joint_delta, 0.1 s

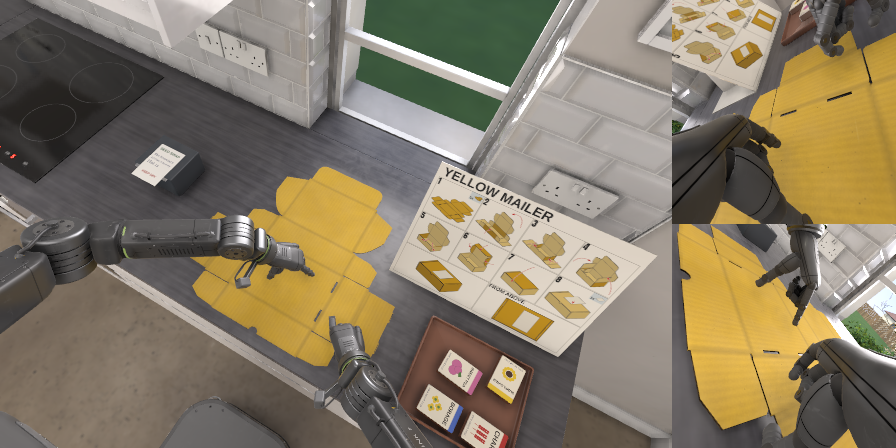R joints 69 61 -109 111 25 -19 49, 462 -177 19, 11 10 -99, 73 66 15, 31, tips 13 9 91, 13 70 91, 5 37 63, -8 34 55, -18 33 50. L joints 55 23 -76 81 59 -48 -1, 545 -9 26, -1 0 -100, -56 83 1, 61, tips 13 11 103, 13 -89 104, 5 -37 63, -8 -34 56, -17 -32 51. Torso joints 854. Base. Camera 290 -220 844, 46 20 -87, 48 -88 5

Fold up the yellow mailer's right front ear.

R478496513490481503508500t500500500i500500500m500500500l500500500 L482490494470495526482501t500500500i501500500m500500500r500500500l500500500 B500500500
